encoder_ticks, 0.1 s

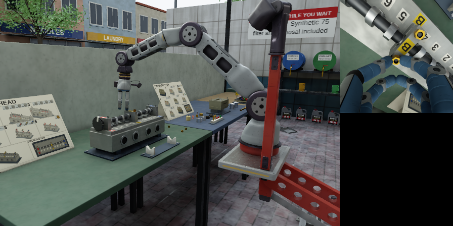R joints -9 42 70 2 65 -124, 970 112 199, 4 5 -100, -66 75 1, 9, tips 18 -12 146, 18 13 146, -18 6 144, -18 -8 145. Torso joints 391. Base. Camera 56 1088 441, 53 -83 -20, -84 -54 2
1951,2531,2847,2076,2783,638,9,18,-12,146,18,13,146,-18,6,144,-18,-8,145,391,0,0,2048

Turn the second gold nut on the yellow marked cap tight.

1949,2529,2850,2058,2774,840,0,18,-6,144,18,4,143,-18,2,143,-18,-4,143,391,0,0,2048
